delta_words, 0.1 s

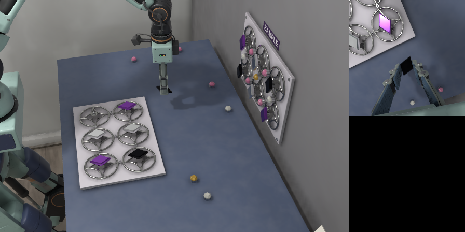R -46 913 1160, 1 100 0, -5 0 100, 31. Base. Camera 1010, -1 67 74, 100 1 0

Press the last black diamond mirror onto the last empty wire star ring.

R left 57 near 15 tipnear 1 ccw 10 close 4 B500500500
